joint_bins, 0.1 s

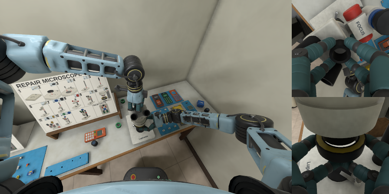R joints 57 38 -102 85 -9 39 144, 394 26 885, -10 96 -25, 99 12 3, 63, tips 19 -39 130, 19 40 131, -19 6 124, -19 -5 123. L joints 119 22 -115 109 -69 70 63, 406 41 1055, 2 0 -100, 97 -24 1, 12, tips 19 13 132, 19 -15 131, -19 -15 131, -19 15 131. Torso joints 764. Base. Head 0 50. Camera 131 -1 1459, 64 0 -77, 0 -100 0

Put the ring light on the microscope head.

129 129 128 130 128 127 128 109 128 128 128 128 128 128 128 128 128 128 128 128 128 128 128 128 128 128 128 0 128 123 126 128 135 125 128 135 125 128 121 125 128 128 128 128 128 128
